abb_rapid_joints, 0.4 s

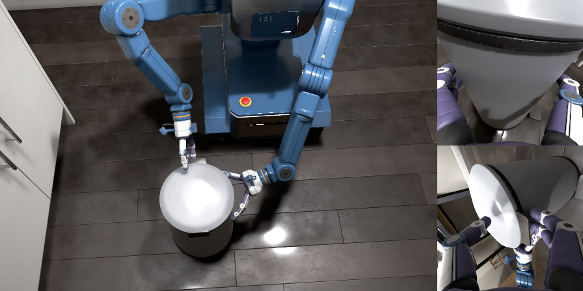R joints 131 48 129 -16 45 151, 530 -319 372, 78 6 -62, -63 13 -77, 65, tips 0 -42 146, 12 40 147, -12 40 147. L joints 75 -21 38 109 -51 -52, 622 -206 275, 27 -92 -28, -95 -30 7, 126, tips 0 87 138, 12 -90 136, -12 -88 137. Torso joints 223. Camera 1175 -216 1695, -47 0 -88, 5 100 -2
T_ROB_R: MoveAbsJ [130.7,47.7,129.0,-15.7,45.4,151.3], vmax, fine, tool0;
T_ROB_R: g_MoveTo 65.2;
T_ROB_R: Set_thumb [0.0,-41.8,145.7];
T_ROB_R: Set_index [11.5,40.5,146.8];
T_ROB_R: Set_middle [-11.5,40.5,146.8];
T_ROB_L: MoveAbsJ [75.2,-21.4,37.9,108.7,-50.9,-51.8], vmax, fine, tool0;
T_ROB_L: g_MoveTo 126.1;
T_ROB_L: Set_thumb [0.0,86.8,138.3];
T_ROB_L: Set_index [11.5,-90.4,136.1];
T_ROB_L: Set_middle [-11.5,-88.3,137.4];
Set_torso [223.0];

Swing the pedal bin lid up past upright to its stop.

T_ROB_R: MoveAbsJ [140.9,53.1,132.9,-3.9,42.1,138.0], vmax, fine, tool0;
T_ROB_R: g_MoveTo 65.6;
T_ROB_R: Set_thumb [0.0,-41.7,145.8];
T_ROB_R: Set_index [11.5,40.8,146.8];
T_ROB_R: Set_middle [-11.5,40.8,146.8];
T_ROB_L: MoveAbsJ [75.2,-21.4,37.7,108.7,-50.8,-51.7], vmax, fine, tool0;
T_ROB_L: Set_thumb [0.0,81.3,141.1];
T_ROB_L: Set_index [11.5,-85.9,138.8];
T_ROB_L: Set_middle [-11.5,-85.7,139.1];
